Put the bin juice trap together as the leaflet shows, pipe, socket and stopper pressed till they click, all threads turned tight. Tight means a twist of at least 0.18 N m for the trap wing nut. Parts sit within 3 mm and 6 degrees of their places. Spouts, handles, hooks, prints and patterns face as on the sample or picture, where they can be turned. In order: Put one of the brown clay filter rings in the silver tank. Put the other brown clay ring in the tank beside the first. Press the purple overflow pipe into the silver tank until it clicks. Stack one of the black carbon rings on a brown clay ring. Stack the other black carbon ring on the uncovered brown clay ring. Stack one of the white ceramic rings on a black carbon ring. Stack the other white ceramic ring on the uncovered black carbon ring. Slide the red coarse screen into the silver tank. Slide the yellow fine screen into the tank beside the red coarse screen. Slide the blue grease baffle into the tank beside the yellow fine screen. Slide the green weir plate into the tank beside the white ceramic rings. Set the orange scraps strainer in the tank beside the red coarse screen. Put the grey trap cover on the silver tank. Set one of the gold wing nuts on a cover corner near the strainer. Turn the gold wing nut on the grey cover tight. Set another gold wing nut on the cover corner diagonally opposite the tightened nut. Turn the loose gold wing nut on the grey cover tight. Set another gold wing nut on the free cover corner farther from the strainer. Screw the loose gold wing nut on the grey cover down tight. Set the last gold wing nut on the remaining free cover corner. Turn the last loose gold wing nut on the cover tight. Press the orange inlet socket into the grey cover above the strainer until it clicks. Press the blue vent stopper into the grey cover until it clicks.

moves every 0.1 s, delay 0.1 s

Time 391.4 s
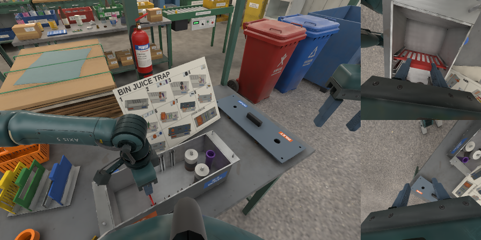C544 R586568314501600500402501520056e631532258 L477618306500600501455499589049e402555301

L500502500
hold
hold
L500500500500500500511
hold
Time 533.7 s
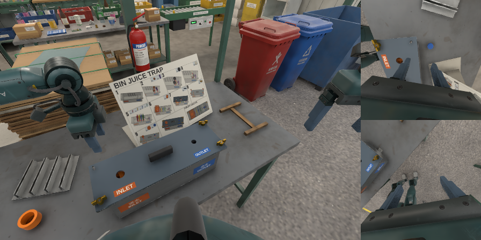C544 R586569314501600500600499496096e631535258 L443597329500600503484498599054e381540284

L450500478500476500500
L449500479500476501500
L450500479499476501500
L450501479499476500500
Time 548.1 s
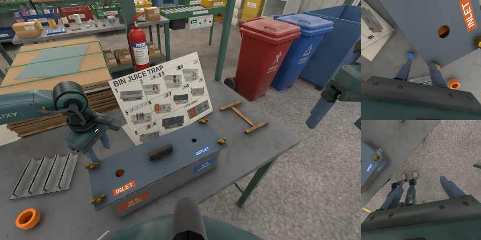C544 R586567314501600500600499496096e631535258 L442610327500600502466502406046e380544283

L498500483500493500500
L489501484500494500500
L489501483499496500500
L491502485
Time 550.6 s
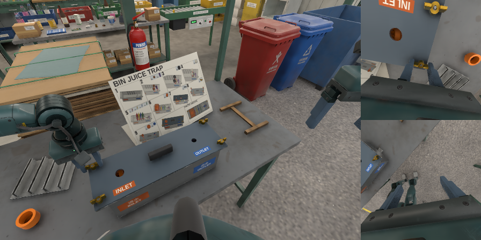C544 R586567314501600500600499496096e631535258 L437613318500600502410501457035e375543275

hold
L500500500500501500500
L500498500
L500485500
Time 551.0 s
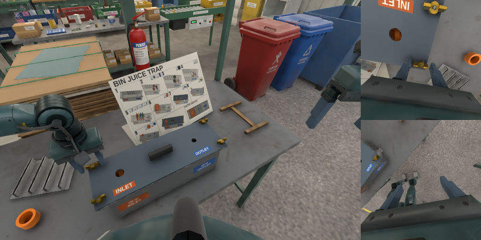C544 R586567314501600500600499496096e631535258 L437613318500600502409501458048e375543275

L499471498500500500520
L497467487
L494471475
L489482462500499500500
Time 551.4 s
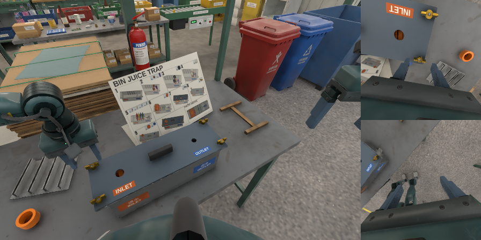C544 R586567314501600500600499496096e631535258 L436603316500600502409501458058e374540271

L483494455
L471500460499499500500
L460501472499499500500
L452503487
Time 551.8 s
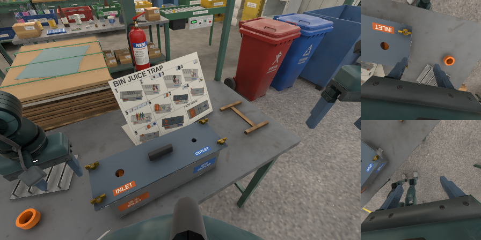C544 R586567314501600500600499496096e631535258 L428598299500600502410501457068e367540252

L449507499500499500500
L451518500
L456529494
L464537489e502500478
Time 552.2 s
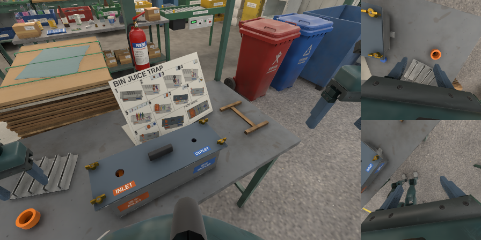C544 R586567314501600500600499496096e631535258 L407602297501600502410502455068e366539231

L472540486500499501500e502501484
L479535487e501499490
L485526490e500498493
L492513495500500500500
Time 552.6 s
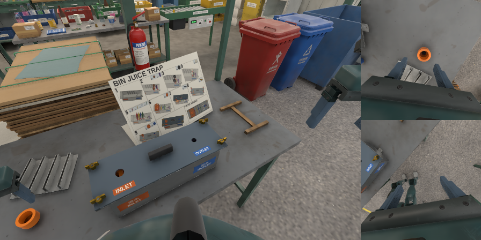C544 R586567314501600500600499496096e631534258 L394617292500600502411501455068e367539224

L498504499
L500500500
hold
hold
hold
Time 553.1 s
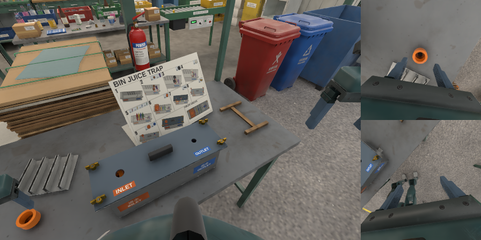C544 R586568314501600500600499496096e631535258 L391622291500600502411501455068e367539223

hold
L501511501
L502522501
L502530501
L500531501
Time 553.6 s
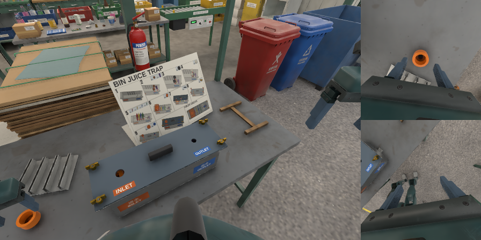C544 R586568314501600500600499496096e631535258 L392629291500600502411501455068e367539226

L500525500
L500516500
L500507500
hold
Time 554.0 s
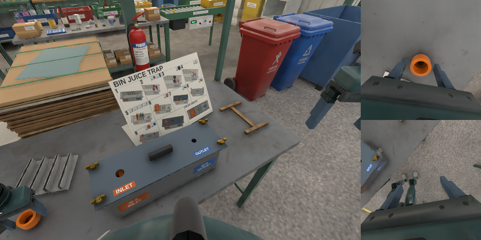C544 R586568314501600500600499496096e631535258 L392638291501600502411501455068e366540233

hold
L500500500500500500469
hold
hold
hold
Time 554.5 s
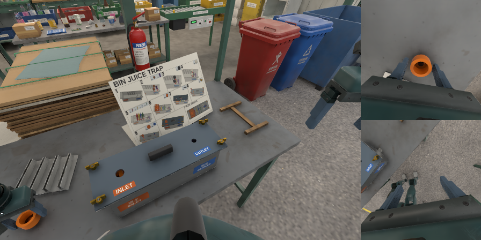C544 R586568314501600500600499496096e631535258 L392638291501600502411501455057e366540233

hold
hold
hold
hold
L503486501
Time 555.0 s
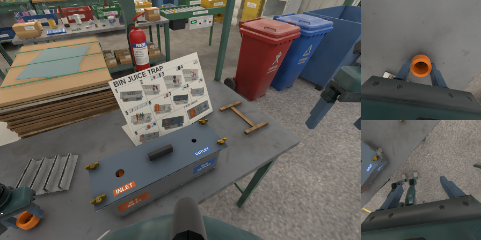C544 R586568314501600500600499496096e631535258 L392638291501600502411501455046e366540233

L506471502
L514461504
L521457506e501501492
L524455507e500503497
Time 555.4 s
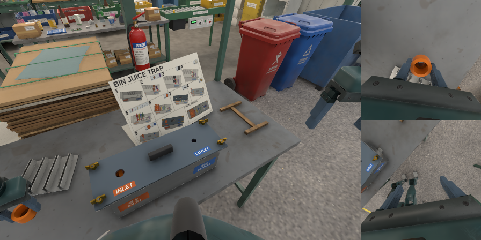C544 R586568314501600500600499496096e631535258 L397625292500600502411501455046e366539229

L526454508e499504504
L528456509
L532460510
L538467511
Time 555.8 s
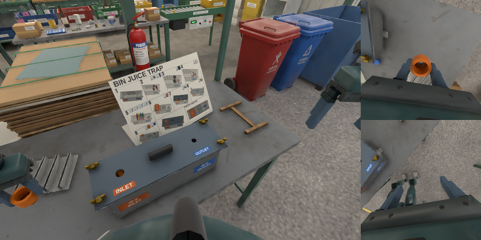C544 R586568314501600500600499496096e631535258 L408605295500600502411501455046e366540230

L543476513
L548487514
L550496515
Re500501500 L551501515e516495562
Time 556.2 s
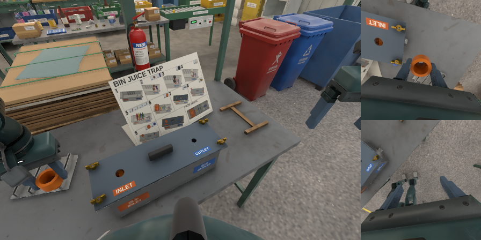C544 R586567314501600500600499496096e631535258 L427596300500600502411501455046e367540249

L550503515
L550505515
L549507514
L541506512
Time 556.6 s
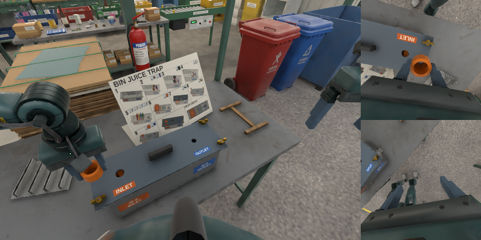C544 R586568314501600500600499496096e631535258 L449598306500600501411500455046e376539276

L529504509
L515502504
hold
L500500500
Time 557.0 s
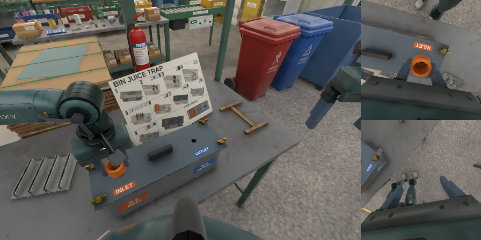C544 R586568314501600500600499496096e631535258 L460600309500600502411501455046e386540290

hold
hold
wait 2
L497508505e499499500
L494515510
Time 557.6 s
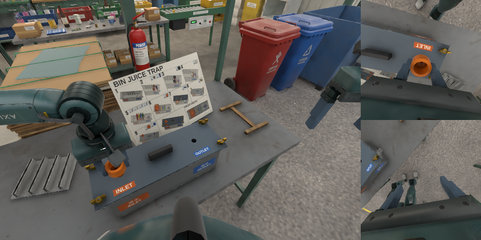C544 R586568314501600500600499496096e631535258 L460600309500600502411501455046e386540290

L493515511
L495514509501500500500
L497512505
L499510502
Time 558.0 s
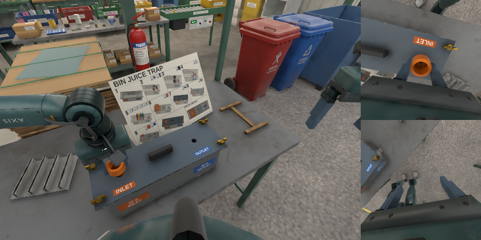C544 R586568314501600500600499496096e631535258 L458606313500600502411501455046e386541289

L500509500
L500508500
L500506500
hold
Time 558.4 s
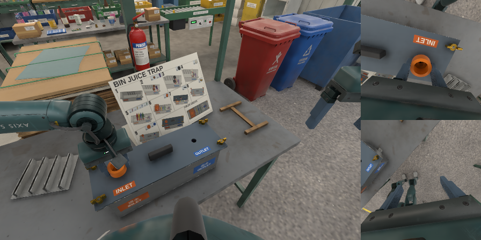C544 R586568314501600500600499496096e631535259 L457609314500600503411501455046e386543290

hold
L501505500
L502503501
L502503502
L500503502
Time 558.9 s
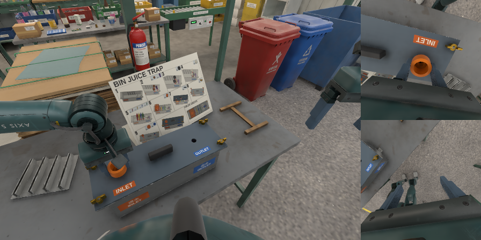C544 R586568314501600500600499496096e631535259 L458609314500600503411501455046e386543290

L499503502
L498503501
L497503500
L497503499
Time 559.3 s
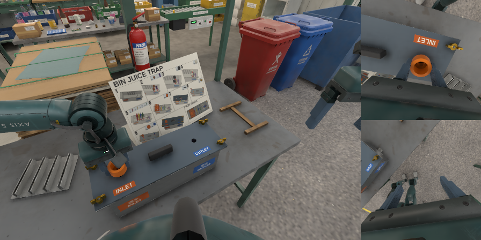C544 R586568314501600500600499496096e631535259 L457609314500600502411501455046e386543290

L498503498
L499503497
L500503496
L501503497
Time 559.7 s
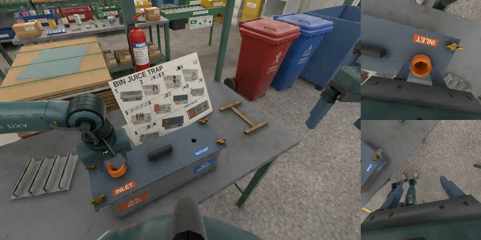C544 R586568314501600500600499496096e631535258 L457609314500600503411502455046e385543289

L502503498
L502502500
L502500502
L501499502
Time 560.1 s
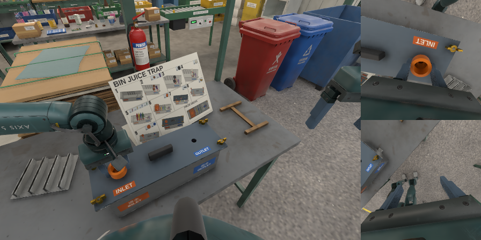C544 R586568314501600500600499496096e631535258 L458610313500600502411501455046e386543290

L500499501
L498500501
L498501501
L499503500
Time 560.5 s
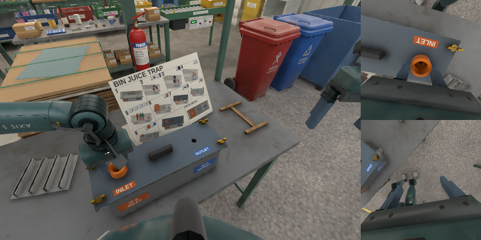C544 R586568314501600500600499496096e631535258 L458610314500600502411501455046e386543290

hold
hold
hold
L499505501
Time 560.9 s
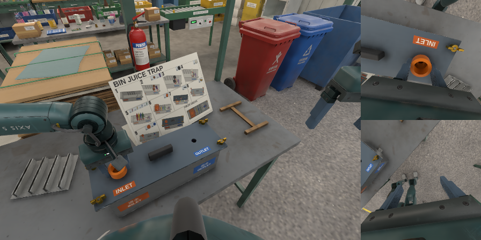C544 R586568314501600500600499496096e631535258 L457610313500600502411501455046e386544289

L499509501
L499511500
L499515500
hold
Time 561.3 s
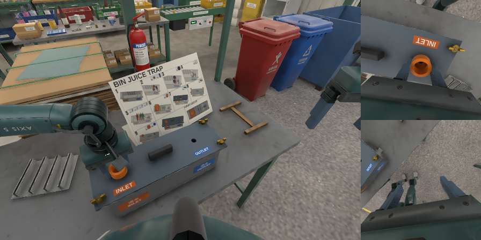C544 R586568314501600500600499496096e631535259 L457611314501600502411502455046e386544290

hold
hold
hold
L499511500
L499507500
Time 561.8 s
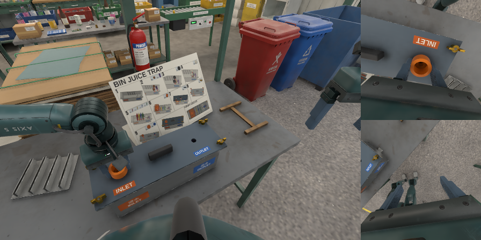C544 R586568314501600500600499496096e631535259 L457611314501600502411502454046e386544290

L499503500
L499499500
hold
hold
L499498500
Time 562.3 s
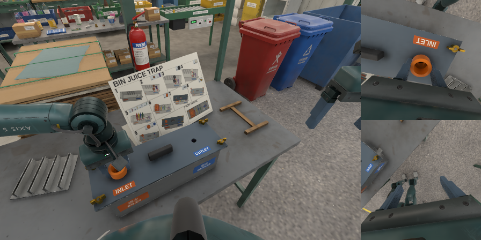C544 R586568314501600500600499496096e631535258 L457611313501600502411502454046e386544289

hold
L499498500500501500516
hold
hold
L500501500
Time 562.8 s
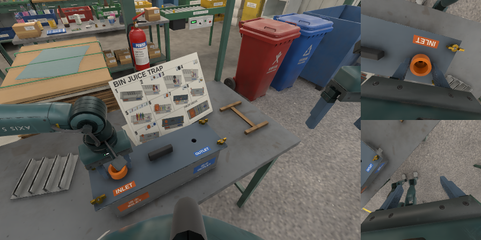C544 R586568314501600500600499496096e631535258 L457611314501600502411502455060e385544289

L500499500
L500488500
L499475501500500500488
L496466504e497483498
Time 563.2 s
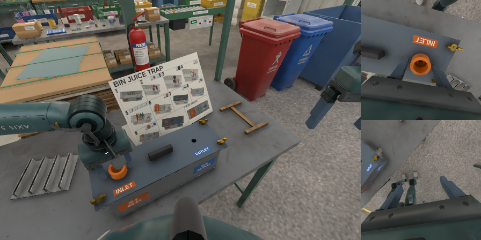C544 R586568314501600500600499496096e631535258 L457608314501600502411502455062e385543289

L492464510e496482495
L482477523e495488493
L474494534e493498492
L471508537
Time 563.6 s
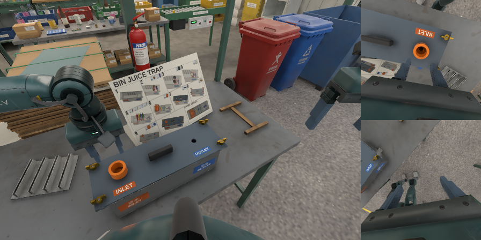C544 R586568314501600500600499496096e631535258 L453595319500600502411501455050e383537287

L473518534
L479530527
L484539522
L488544517
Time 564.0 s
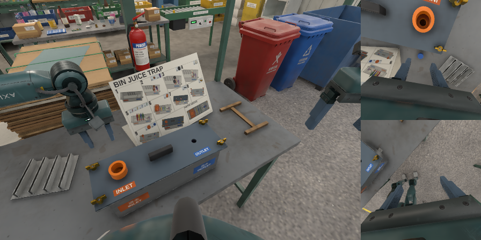C544 R586568314501600500600499496096e631535258 L442603334501600502411501455050e382540286

L490544513
L492537510
L495525507
L498513503
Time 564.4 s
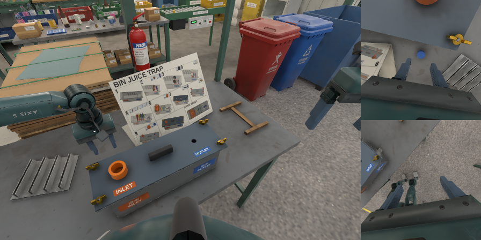C544 R586568314501600500600499496096e631535258 L438621340501600502411501455050e385547288

hold
L500500500
hold
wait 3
L500511499
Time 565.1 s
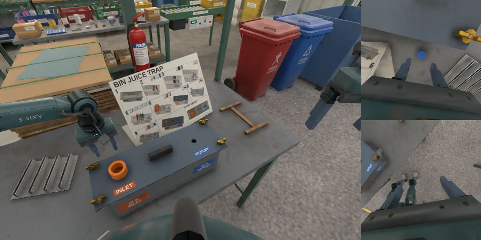C544 R586568314501600500600499496096e631535258 L437624341501600502411502455050e385549288

L500523499e504505504
L500531499499500500500
L501530500
L500525499
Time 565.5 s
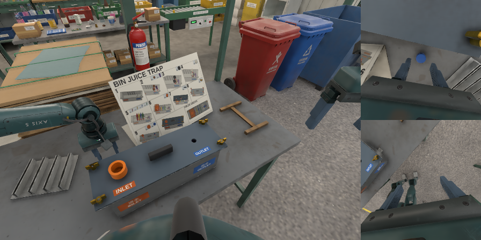C544 R586568314501600500600499496096e631535258 L437632341501600502411501455050e387551289

L500517499
L500508499
hold
hold
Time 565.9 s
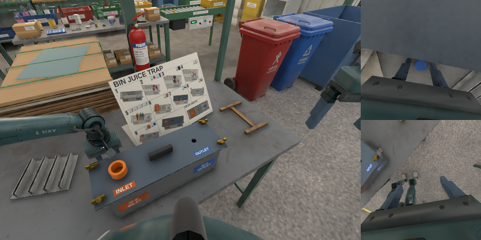C544 R586568314501600500600499496096e631535258 L437640341501600501411501455050e388554290

L500500501500500500468
hold
hold
hold
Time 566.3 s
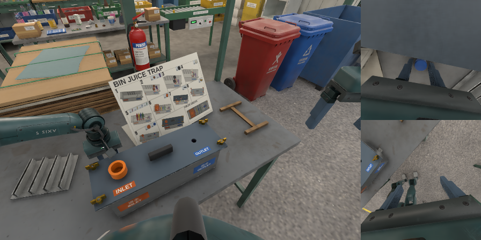C544 R586568314501600500600499496096e631535258 L437640341501600501411501455035e388554290

hold
hold
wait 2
L501486500
L502472500
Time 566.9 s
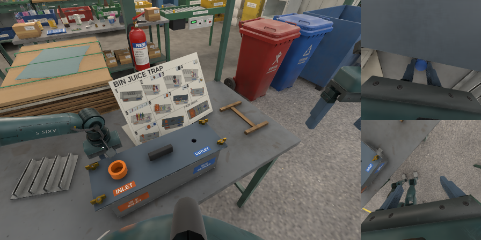C544 R586568314501600500600499496096e631535258 L437640341501600501411501455028e388554290

L506460500
L510454500
L511451501
L512451500
